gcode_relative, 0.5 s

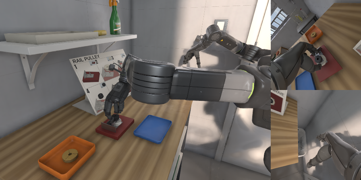R 566 -85 183, 0 0 -100, 100 0 0, 96, tips 15 -12 123, 21 106 124, 4 106 125, -13 107 122, -28 104 102. L 435 520 71, 1 0 -100, 42 -91 1, 42, tips 16 -18 124, 24 -75 126, 6 -76 126, -10 -40 66, -21 -39 60. Base. Camera -93 742 419, 79 -48 -39, -52 -86 0

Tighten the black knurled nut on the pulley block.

T1 G91 G1 X-0.4 Y0.1 Z0.3
T2 G91 G1 X-0.4 Y0.4 Z-4.1 A0.4 B0.2 C19.4 S42.3
